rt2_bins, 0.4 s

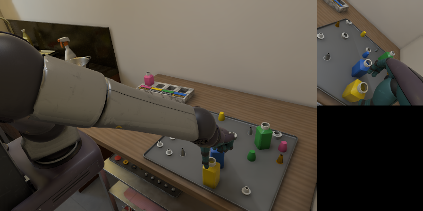R 349 -334 127, 3 0 -100, 100 6 3, 63, tips 15 8 125, 24 86 126, 7 85 126, -10 40 66, -21 40 59. Base. Camera -98 -552 627, 63 57 -53, 62 -78 -11

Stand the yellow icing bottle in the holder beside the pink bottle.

0 128 128 102 128 128 128 129 128 131 128 128 125 128 128 123 128 128 128 128 128 128 128 128 128 128
